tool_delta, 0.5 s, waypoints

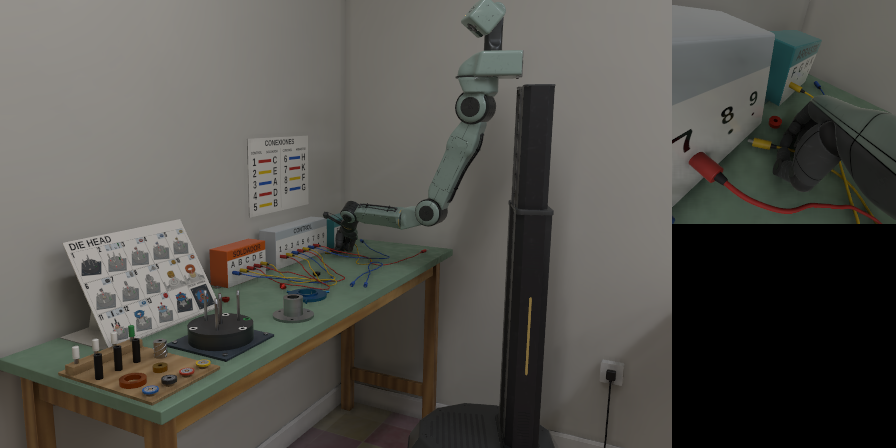R 4 588 2556, -33 94 10, 30 0 95, 0, tips 23 44 129, 25 63 131, 8 53 89, -13 48 80. Base. Camera 586, 0 18 98, 100 0 0

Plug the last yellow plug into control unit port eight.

R500500502500500500501t501508496i502492495m500500496r500500496 B500500500
